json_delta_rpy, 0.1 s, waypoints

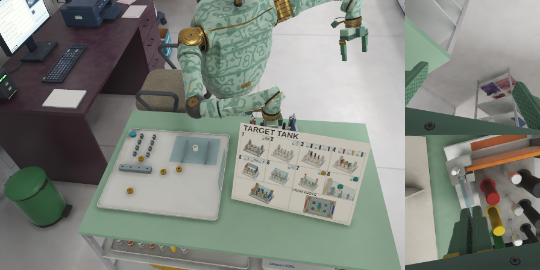R 520 -145 88, 0 0 -100, -86 52 0, 3. L 428 378 231, 38 0 -92, 0 100 0, 110. Base. Camera 1189 -738 1056, -62 28 -73, 49 87 -8

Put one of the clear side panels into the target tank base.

{"right": {"position": {"x": 0.3, "y": -0.9, "z": -8.5}, "rotation": {"roll": -0.1, "pitch": -0.5, "yaw": 0.1}, "grip": 0.12}, "left": {"position": {"x": 0.6, "y": -0.7, "z": -0.3}, "rotation": {"roll": 0.2, "pitch": 0.4, "yaw": -0.3}}, "base": {"forward": 0.1, "left": 0.0, "turn_left": 0.0}}
